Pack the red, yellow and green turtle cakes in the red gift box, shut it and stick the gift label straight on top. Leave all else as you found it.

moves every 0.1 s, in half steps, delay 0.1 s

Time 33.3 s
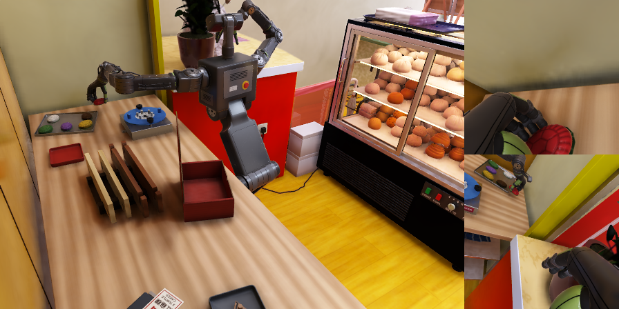C532 R495615752493600500400493503096t515488623i521606624m504606625r487607622l472604602e569615791 L318687696500600497593499463050t515487624i521423625m504422625r488425622l472410609e379635622

L528492505506504500500
hold
hold
L502498500
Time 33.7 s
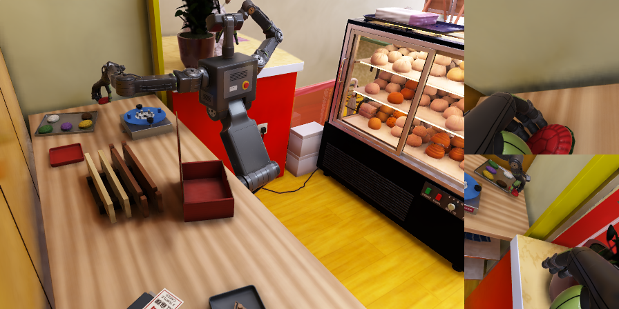C532 R495615752493600500400493503096t515488623i521606624m504606625r487607622l472604602e569615791 L322686697500600501592501461049t516487625i521423625m504422625r488426622l472410609e381636618

hold
L510494502500502500500
L522486510500506500500
L540474521500510500500i500504500m500503500r500501500
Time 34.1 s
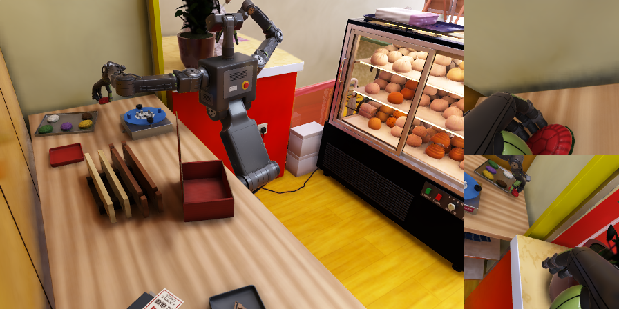C532 R495615752493600500400493503096t515488623i521606624m504606625r487607622l472604602e569615791 L323686697500600501592500460049t516486625i521423625m504422625r488426622l472410609e381636618

L558464531500516500500
L573456537500520502500
L580452543500522500500e499486506
L580452543500522500500e498478508
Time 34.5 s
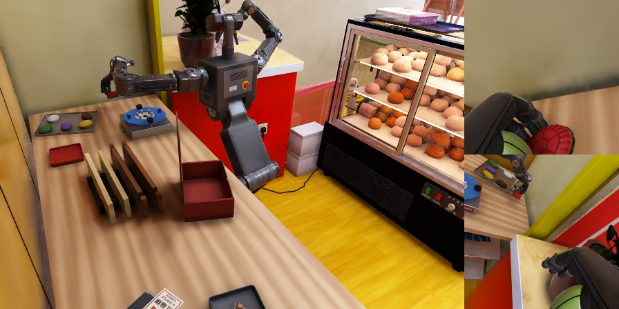C532 R495615752493600500400493503096t515488623i521606624m504606625r487607622l472604602e569615791 L336678705499600501586501449048t516486625i521424625m504423626r488427622l472410609e381636618

L580452543500522500500
L582452544500522500500
L581452545500524500500
L580454543500524498500
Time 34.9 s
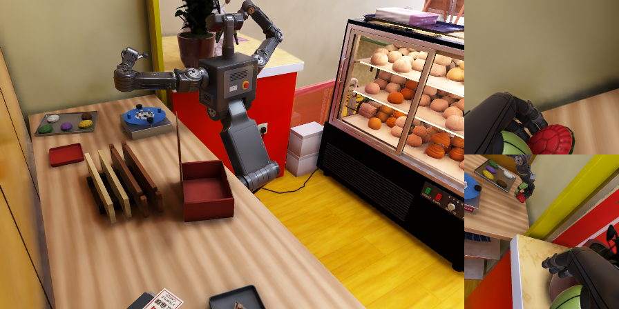C532 R495615752493600500400493503096t515488623i521606624m504606625r487607622l472604602e569615791 L354668714499600501576501435048t516486625i521424625m504423626r488427622l472410609e380631621

L580454543500522498500
L578454543500522500500
L576454540500522500500
L564462533500518500500e496472532
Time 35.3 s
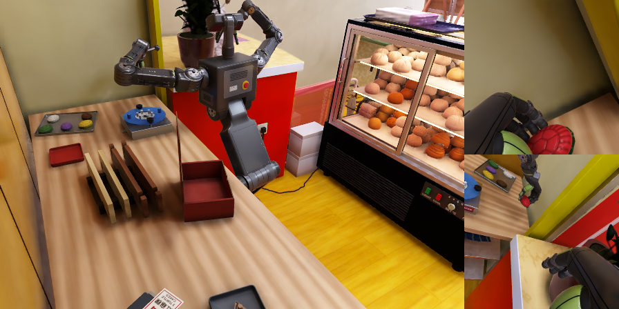C532 R495615752493600500400493503096t515488623i521606624m504606625r487607622l472604602e569615791 L370659724499600501564501423048t516486625i521424625m504423626r488427622l472410609e378627628

L545472524500512500500e499472527
L528482513500508498500t499494499r500501500
hold
L502498499
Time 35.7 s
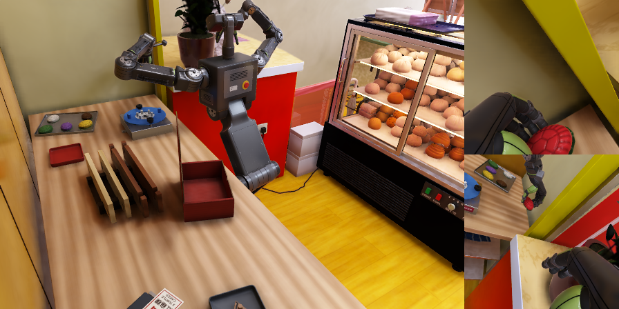C532 R495615752493600500400493503096t515488623i521606624m504606625r487607622l472604602e569615791 L379654729500600501557501418048t515486624i521424625m504423626r488427622l472410609e377621634

L500498498
hold
B498500503
B491498513
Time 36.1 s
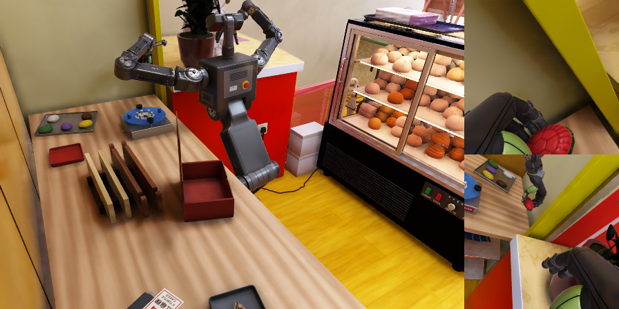C532 R495615752493600500400493503096t515488623i521606624m504606625r487607622l472604602e569615791 L379654729500600501557501418047t515486624i521424625m504423626r488427622l472410609e377621634

B482495528
B472493543
B465491554
Lt501495500m500502499 B459489563
